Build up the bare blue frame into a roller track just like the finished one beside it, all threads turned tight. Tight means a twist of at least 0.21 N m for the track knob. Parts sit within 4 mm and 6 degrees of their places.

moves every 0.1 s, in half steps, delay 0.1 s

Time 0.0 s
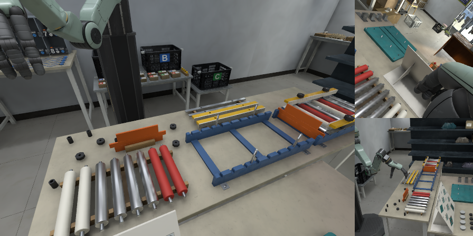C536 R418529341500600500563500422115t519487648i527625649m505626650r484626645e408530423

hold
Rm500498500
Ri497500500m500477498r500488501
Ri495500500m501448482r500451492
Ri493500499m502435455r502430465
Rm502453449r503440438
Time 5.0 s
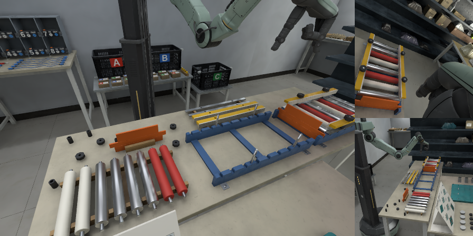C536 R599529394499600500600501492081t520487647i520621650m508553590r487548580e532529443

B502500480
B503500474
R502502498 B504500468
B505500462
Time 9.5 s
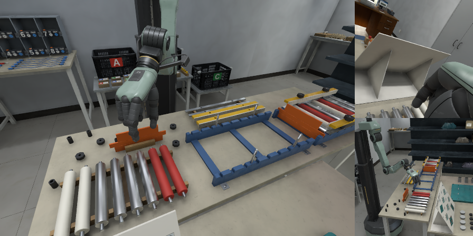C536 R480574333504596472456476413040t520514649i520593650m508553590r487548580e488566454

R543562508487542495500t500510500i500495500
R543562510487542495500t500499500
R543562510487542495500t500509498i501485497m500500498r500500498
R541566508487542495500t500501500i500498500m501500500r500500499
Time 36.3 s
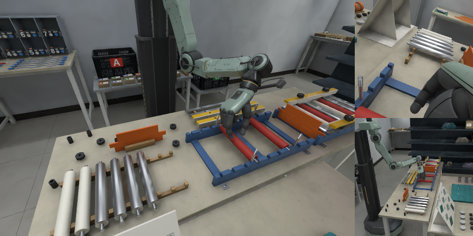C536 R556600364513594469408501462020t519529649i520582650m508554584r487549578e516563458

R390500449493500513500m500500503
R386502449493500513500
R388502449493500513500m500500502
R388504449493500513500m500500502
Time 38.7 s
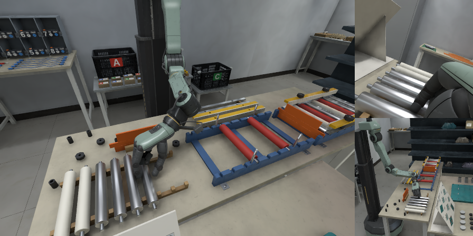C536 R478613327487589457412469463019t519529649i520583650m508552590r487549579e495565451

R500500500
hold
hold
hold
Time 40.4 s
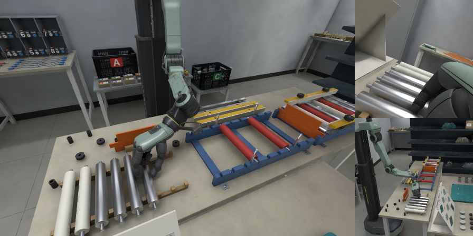C536 R477614327487589457412469463012t520534648i520578650m508552587r487549577e495565451

R500494500t503530490i505470489m500500496r500500497
R500488500m500500496r500500497
R500480500m500500496r500501497
R500470502
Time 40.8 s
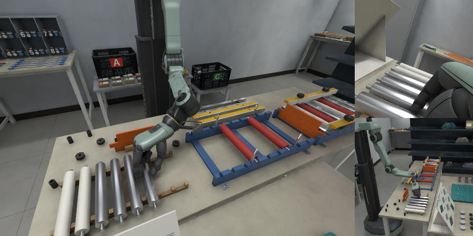C536 R477612327487589457412469463012t519534649i520578650m508553582r487549573e495565451

R509460505m500500496r500501497
R521450510
R544448518502500498500m500500497r500501497
R567448530502500496500m500501498
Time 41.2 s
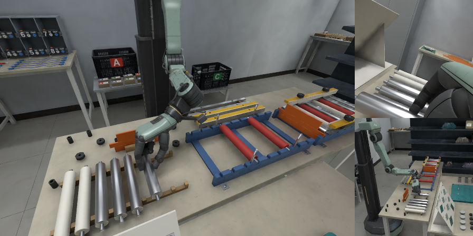C536 R481603329487589457412469463012t519534648i520578650m508553578r487550570e495565453

R590452539503498494500
R603458546503498494500m500501499r500501499
R611462547503500494500
R613468549503500492500
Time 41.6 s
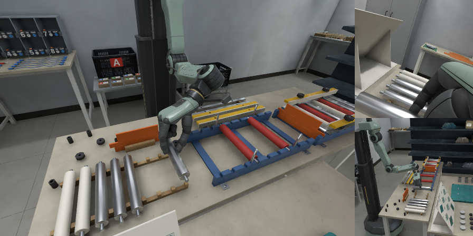C536 R501593338491591459411474462013t519534648i520578650m508554576r487551568e500566456

R615472549503500492500
R616476551505500491500
R616478551505498491500
R616482551503498492500
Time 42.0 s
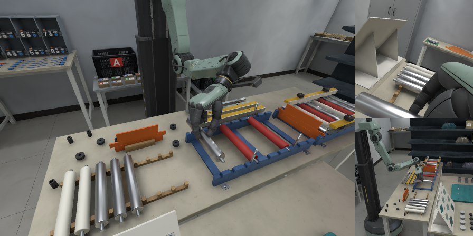C536 R526587349496592461410480461013t519534648i520578650m508554576r487552567e507565457

R618484551503498492500
R618486551503500494500
R616486551503500494500
R618486551503498492500
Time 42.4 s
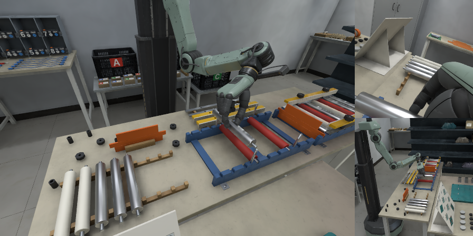C536 R551584360501592462409484461013t519534648i520578650m508554576r487552567e517563457

R618488551503498490500
R618492551503498492500
R618498551503498492500
R618504551505500491500
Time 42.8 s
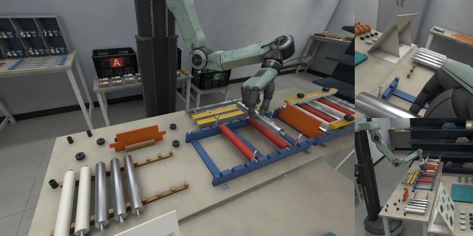C536 R577582372507593463409490460013t519534648i520578650m508554576r487552567e530558457

R616512551505500491500
R611520549505500491500
R603530546505500491500
R592538541505500493500
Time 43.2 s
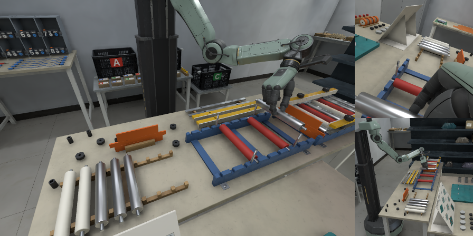C536 R602586383511593466408496460013t519534648i520578650m508554576r487552567e545549457

R576548535505500493500
R561554526
R542554518504500496500
R523548510
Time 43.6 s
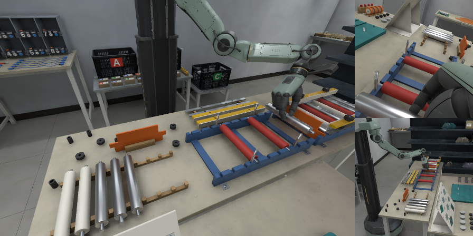C536 R618597390514594468408500460013t519534648i520578650m508554576r487552567e556540458

R509534505
hold
hold
hold
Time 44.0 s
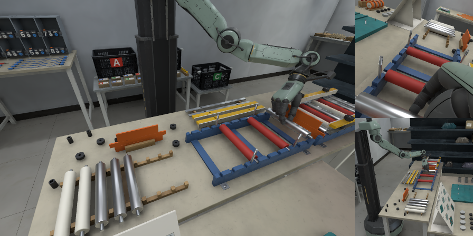C536 R620602391515594469408501460013t519534648i520578650m508554576r487552567e560537458

Rt505530489i505471489
hold
hold
R500500498
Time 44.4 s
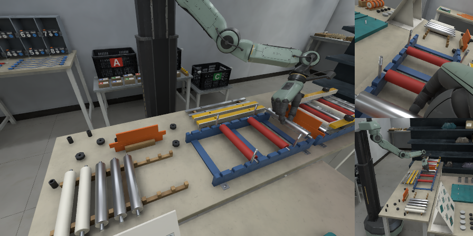C536 R620602391515594469408502460013t520534648i520578650m508554576r487552567e559537458

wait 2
R500498500
hold
R500500500
R498508502
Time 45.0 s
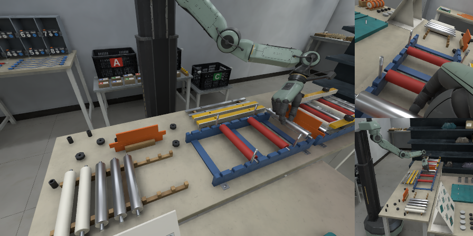C536 R620603391515594469408502460012t520534648i520578650m508554576r487552567e560537457

R496518502
R496522502
R498520500
R500516500
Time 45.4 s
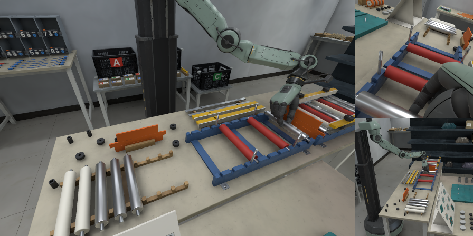C536 R619607391515594469408501460012t520534648i520578650m508554576r487552567e560537457

R500514500
hold
R500502502
hold
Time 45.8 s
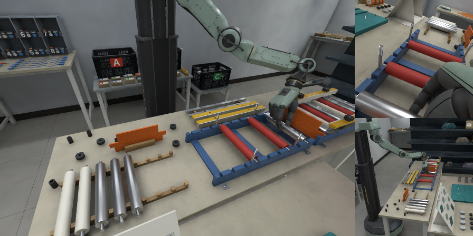C536 R619609391515594469408501460012t520534648i520578650m508554576r487552567e561535457

R500498500
Rt502523493i504477493
Rt501508498i501492498
Rt500499500i500501500
R500500500
Rt500499500
Ri500500499
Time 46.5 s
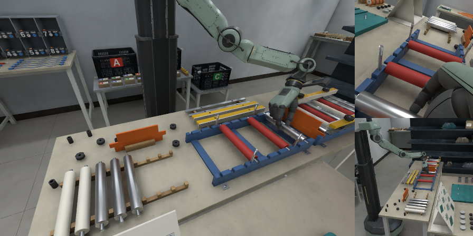C536 R619609391515594469408502460016t520532649i520580650m508554576r487552567e561535457

Rt500498500i499502500
Rt500497500i499503500
R500498500
R500488500t500499500i500501500m500499504r500499503
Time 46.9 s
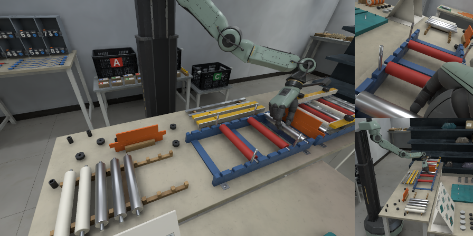C536 R620609391515594469408502460018t520531649i520582650m508554576r487552567e561535457

R500476500i500499500m500500507r500499506
R498466500i500499500m500500507r500499506
R494460499m500501505r500499507
R471466489500502502500m500501504r500499506
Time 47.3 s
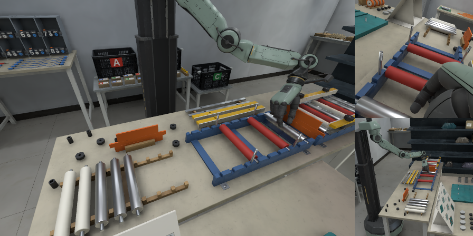C536 R620605391515594469408502460020t520529649i520583650m508553582r487550573e559537457

R444476477500504504500m500500503r500498505
R412486462501504506500m500500503r500499503
R391492453501504508500
R378496450499504510500m500500502
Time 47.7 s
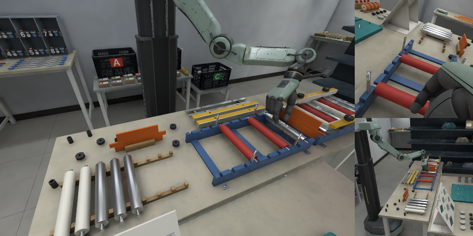C536 R608599387512594469408500462020t520529649i520583650m508553586r487548579e550545457

R378498450497504510500
R380502448497502508500m499499502
R380502448497502508500
R380502448497502508500
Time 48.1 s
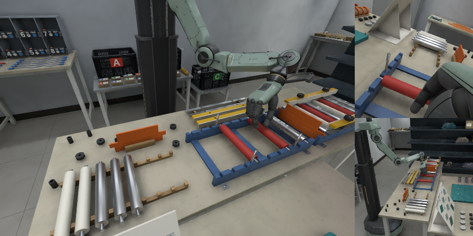C536 R582598375506595469407494464019t520529649i520583650m508553588r487549580e534555456

R382502447497502508500m500500501
R382504447495500509500
R382506447495500509500
R382506445495500509500
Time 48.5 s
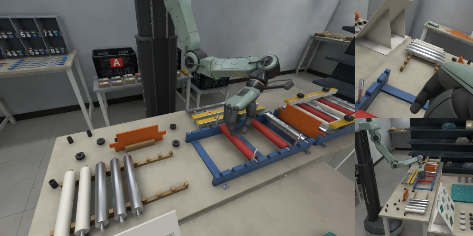C536 R556598364501594467407489464019t520529649i520582650m508552589r487549580e520561456

R382506445495500507500
R382506447495500507500
R382506445495498509500
R382508445495498509500
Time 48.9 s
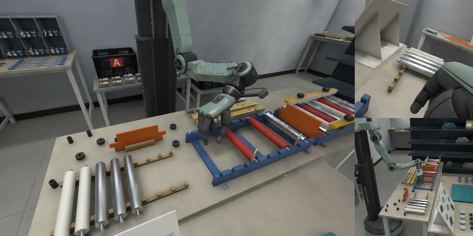C536 R530600352497593465408483464019t520529649i520582650m508552589r487549580e509565457

R382510445495498509500
R384510445495498507500
R384510445493498507500
R382510445493498509500
